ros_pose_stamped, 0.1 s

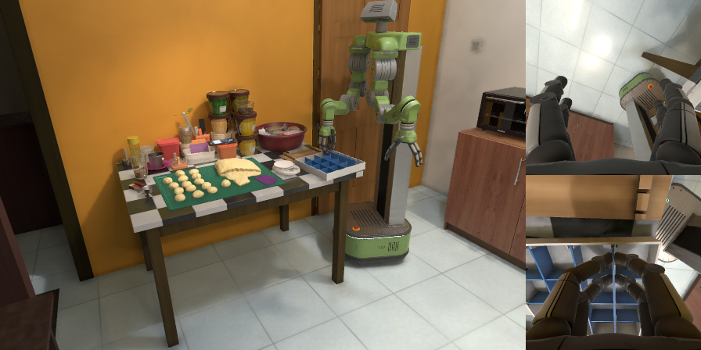R 364 169 61, 2 1 -100, -88 -47 -2, 0, tips 18 -6 146, 18 7 146, -18 7 146, -18 -6 146. L 103 589 138, 0 0 -100, 69 -72 0, 126, tips 18 74 147, 18 -74 147, -18 -74 147, -18 74 147. Base. Camera 853 2129 754, -5 -92 -39, -100 7 -4
right_pose: {position: {x: 0.3637, y: 0.1687, z: 0.0613}, orientation: {x: -0.856, y: 0.517, z: -0.004, w: 0.011}}
right_gripper: {position: 0.0000}
right_thumb: {thumb_x: 0.0184, thumb_y: -0.0059, thumb_z: 0.1460}
right_index: {index_x: 0.0184, index_y: 0.0069, index_z: 0.1460}
right_middle: {middle_x: -0.0184, middle_y: 0.0066, middle_z: 0.1461}
right_ring: {ring_x: -0.0184, ring_y: -0.0062, ring_z: 0.1460}
left_pose: {position: {x: 0.1030, y: 0.5886, z: 0.1376}, orientation: {x: -0.928, y: -0.373, z: 0.001, w: 0.001}}
left_gripper: {position: 0.1261}
left_thumb: {thumb_x: 0.0184, thumb_y: 0.0740, thumb_z: 0.1466}
left_index: {index_x: 0.0184, index_y: -0.0741, index_z: 0.1465}
left_middle: {middle_x: -0.0184, middle_y: -0.0741, middle_z: 0.1465}
left_ring: {ring_x: -0.0184, ring_y: 0.0741, ring_z: 0.1465}
base: {forward: 0.0000, left: 0.0000, turn_left: 0.000}

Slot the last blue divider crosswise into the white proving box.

right_pose: {position: {x: 0.3639, y: 0.1686, z: 0.0564}, orientation: {x: -0.856, y: 0.517, z: -0.001, w: 0.014}}
right_thumb: {thumb_x: 0.0184, thumb_y: 0.0128, thumb_z: 0.1351}
right_index: {index_x: 0.0184, index_y: -0.0205, index_z: 0.1296}
right_middle: {middle_x: -0.0184, middle_y: -0.0203, middle_z: 0.1301}
right_ring: {ring_x: -0.0184, ring_y: 0.0209, ring_z: 0.1297}
left_pose: {position: {x: 0.1030, y: 0.5886, z: 0.1374}, orientation: {x: -0.928, y: -0.373, z: 0.001, w: 0.001}}
base: {forward: 0.0000, left: -0.0001, turn_left: 0.000}
